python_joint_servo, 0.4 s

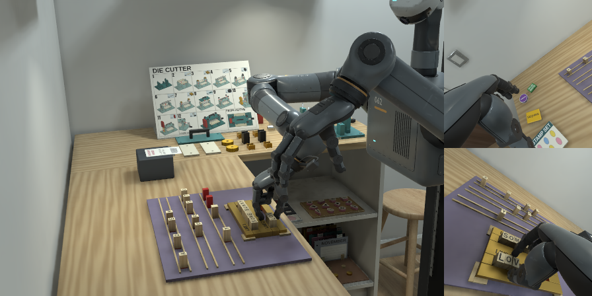R joints 77 47 -72 119 -131 98 -75, 452 -23 862, 2 1 -100, 94 -33 1, 11, tips 16 27 124, 25 65 125, 6 44 71, -13 41 63. L joints 26 80 10 125 79 -96 40, 504 337 1111, 0 0 -100, -100 0 0, 96, tips 17 13 122, 29 -106 123, 6 -107 125, -18 -107 121. Torso joints 564. Camera 875 1169 1449, -24 -92 -31, -96 26 -4
right.servo_j([1.337, 0.812, -1.265, 2.085, -2.284, 1.710, -1.301])
right.gripper.move(0.011)
right.move_thumb(0.016, 0.027, 0.124)
right.move_index(0.025, 0.065, 0.125)
right.move_middle(0.006, 0.044, 0.071)
right.move_ring(-0.013, 0.041, 0.063)
left.servo_j([0.457, 1.403, 0.176, 2.182, 1.372, -1.669, 0.693])
left.gripper.move(0.096)
left.move_thumb(0.017, 0.013, 0.122)
left.move_index(0.029, -0.106, 0.123)
left.move_middle(0.006, -0.107, 0.125)
left.move_ring(-0.018, -0.107, 0.121)
torso.move(0.564)

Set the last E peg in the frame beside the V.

right.servo_j([1.376, 0.853, -1.219, 2.036, -2.224, 1.690, -1.384])
right.gripper.move(0.012)
right.move_thumb(0.017, 0.026, 0.124)
right.move_index(0.025, 0.067, 0.125)
right.move_middle(0.006, 0.044, 0.075)
right.move_ring(-0.013, 0.041, 0.066)
left.servo_j([0.461, 1.404, 0.170, 2.181, 1.371, -1.668, 0.693])
